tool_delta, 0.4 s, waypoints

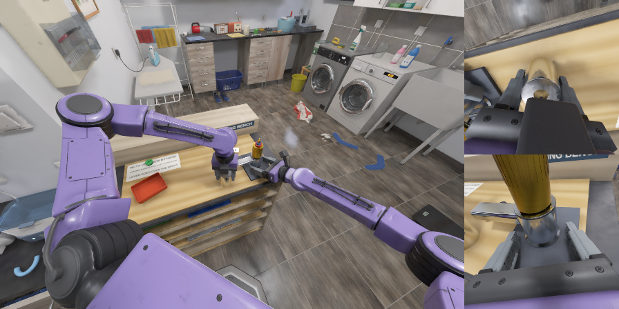R 128 569 454, -63 39 67, 73 0 69, 78. L -27 549 373, -1 100 0, -100 -1 7, 55. Base. Head 26 48. Camera 610, 0 74 67, 100 0 0

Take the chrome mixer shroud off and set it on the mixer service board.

R485501506500496500500 L497499503500501500521 B500500500
